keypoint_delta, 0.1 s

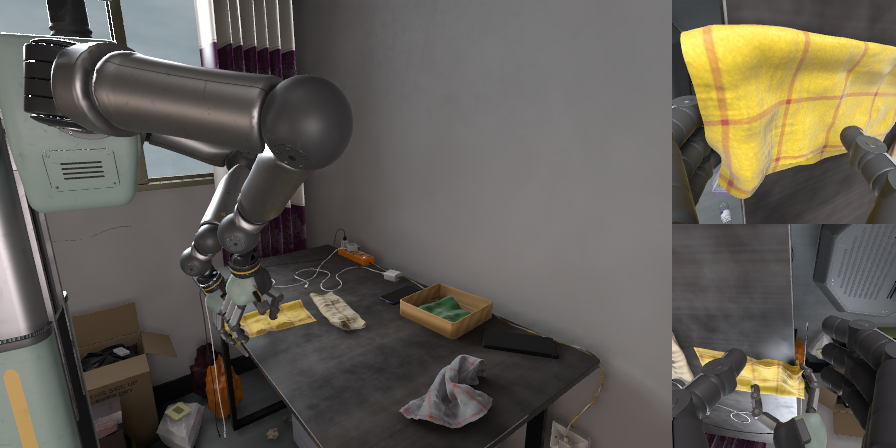R -190 391 736, -1 95 32, -82 17 -54, 60, tips 0 -39 145, 23 38 147, 0 38 147, -23 37 147. L -275 505 944, 40 89 23, 76 -46 46, 87, tips 0 55 145, 23 -52 147, 0 -50 146, -23 -52 147. Base. Camera 1255, -1 23 97, 100 4 0

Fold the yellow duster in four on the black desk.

R500500500504499503496501498t500500500i500500500m500500500r500500500 L497494498495503497507496505t500496500i500504500m500505500r500503500 B500500500
